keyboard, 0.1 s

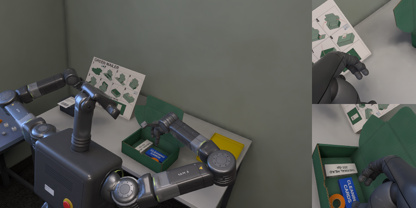R 85 841 1062, -2 100 8, -20 -9 98, 37, tips 16 21 125, 24 72 126, 7 72 126, -10 40 66, -21 39 59. L -244 830 1301, 17 98 -12, -68 3 -73, 49, tips 15 -15 124, 24 -79 126, 6 -79 125, -10 -40 66, -22 -39 60. Base. Camera 1016, 5 52 85, 99 -10 0

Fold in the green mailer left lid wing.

R> a1 r10 w12 i1 e3 x2 thumb -1 -1 0 middle 0 1 0 L> d12 r1 w7 k2 l2
